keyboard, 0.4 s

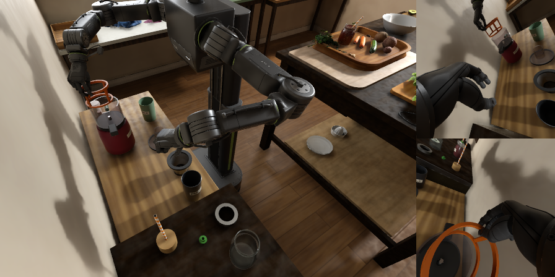R -468 526 736, 5 99 -9, 2 -9 -100, 0, tips 13 34 104, 22 45 105, 5 44 105, -9 36 47, -18 35 43. L -114 523 439, -13 99 7, 90 15 -40, 30, tips 12 -18 104, 20 -61 105, 5 -60 105, -8 -34 56, -18 -33 50. Base. Camera 887, 0 73 68, 100 0 0

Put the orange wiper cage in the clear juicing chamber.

R> d6 f6 s3 i1 l4 L> x1
